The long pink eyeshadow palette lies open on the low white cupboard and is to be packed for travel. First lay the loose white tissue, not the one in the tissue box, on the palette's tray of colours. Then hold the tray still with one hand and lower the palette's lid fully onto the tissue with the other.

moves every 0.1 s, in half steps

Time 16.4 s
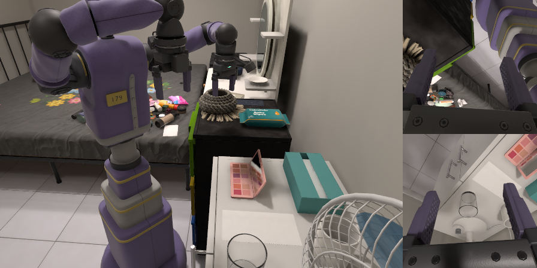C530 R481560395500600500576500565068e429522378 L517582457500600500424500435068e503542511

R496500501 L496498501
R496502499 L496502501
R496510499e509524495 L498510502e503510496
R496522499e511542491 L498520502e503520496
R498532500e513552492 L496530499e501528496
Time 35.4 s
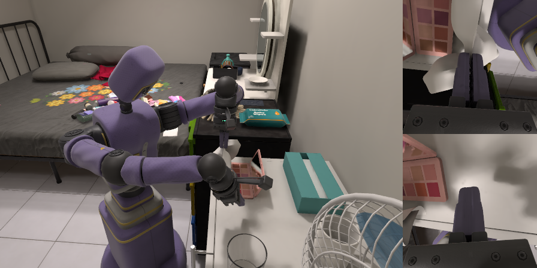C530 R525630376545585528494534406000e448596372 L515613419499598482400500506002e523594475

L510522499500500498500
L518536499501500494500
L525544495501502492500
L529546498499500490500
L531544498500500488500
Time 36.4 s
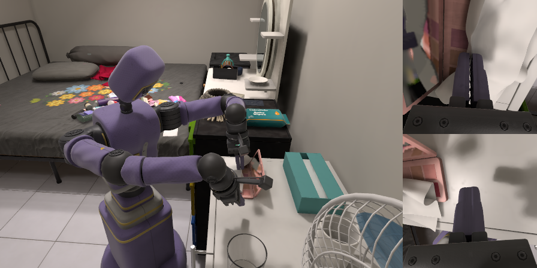C530 R525630376545585528494534406000e448596372 L531634417514597482401515507002e523602480

L516516498501500496500
L510508499
L506502499
L502500500
hold
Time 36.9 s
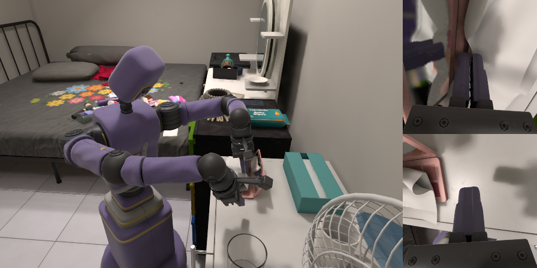C530 R525630376545585528494534406000e448596372 L534637417515597482402517507002e524603480

hold
hold
hold
hold
hold
L496498499498496500500
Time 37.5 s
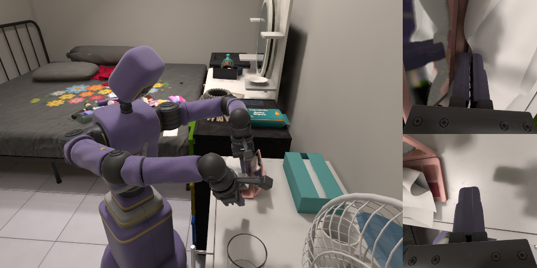C530 R525630376545585528494534406000e448596372 L534637417515597482402517507002e524603480

L496498497498490500500
L499498496498484500500
L499498494496480499500
L497498495496482499500e503492492
L496498497498488500500
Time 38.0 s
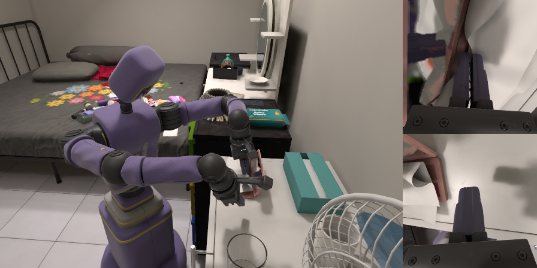C530 R525630376545585528494534406000e448596372 L534637416518597482402517491002e524603479

hold
hold
L496498499
hold
L498498500500500500512
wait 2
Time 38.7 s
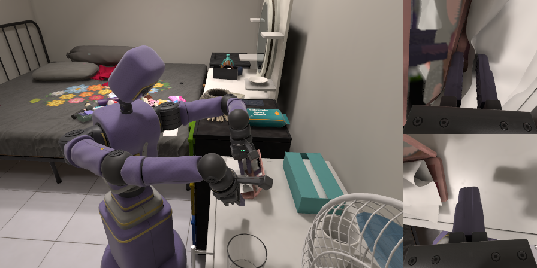C530 R525630376545585528494534406000e448596372 L534637415518597482402516490013e524602479

L496498501
L496496501
L496484501
L496470501500496500505
L498452500500484502500
R494500503 L500440498497468504508
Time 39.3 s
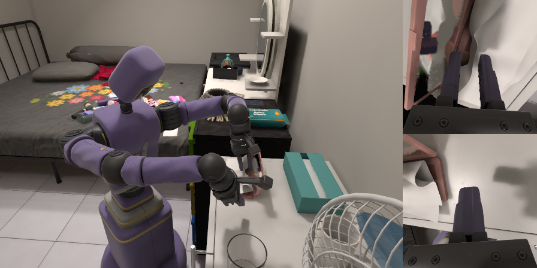C530 R525630376545585528494534406000e448596372 L534631416518597483402516484019e524600478

R493502507 L504438499497452506500
R494506513500500502500 L512442500499440508503
R495510522499500506500 L519454497499434510500
R494512529501500508500 L523468493497434508500
R494512531501500508500 L527482494497434508500e498478467
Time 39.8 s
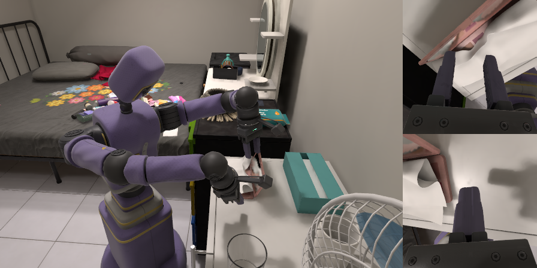C530 R525632380541587528493534406000e449596373 L539617414518598491425508434030e524594469

R494514531501500508500 L529492492497434508500e496476471
R494512529499500508500 L532500490497434508500
R492510525499500506500 L534508491497436508500
R494506517 L529522492497442508500
R495502509502500502500 L521532493497450506500
